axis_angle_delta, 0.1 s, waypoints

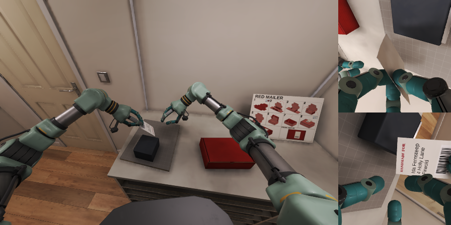R 602 -26 198, -6 69 -72, 34 69 64, 29, tips 0 -23 146, 20 11 146, -19 11 146. L 568 110 214, 13 -63 -77, -15 75 -64, 0, tips 0 6 147, 7 -5 146, -6 -6 146. Base. Camera 114 -7 633, 79 -7 -62, -9 -100 0

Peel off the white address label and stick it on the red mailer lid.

right position: 0.0 0.0 0.0; rotation: -0.12 -0.41 0.90 0.3; gripper: 2.9; thumb: 0.0 0.0 0.0; index: 0.0 0.0 0.0; middle: 0.0 0.0 0.0
left position: 0.2 -2.1 -0.1; rotation: -0.22 -0.11 0.97 23.5; thumb: 0.0 -1.4 -0.7; index: -0.9 1.1 -0.7; middle: 1.0 1.2 -0.7
base: 0.0 0.0 0.0
